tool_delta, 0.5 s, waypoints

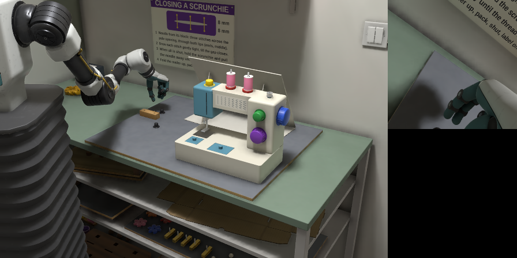R -176 683 1803, 0 100 0, 65 0 76, 26, tips 15 26 124, 23 67 126, 6 67 125, -10 40 66, -21 39 60. Base. Camera 1570, -1 42 91, 100 2 0

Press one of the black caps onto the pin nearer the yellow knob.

R498498501501500501500t500500500i500500500m500500500r500501498l500500499 B500500500
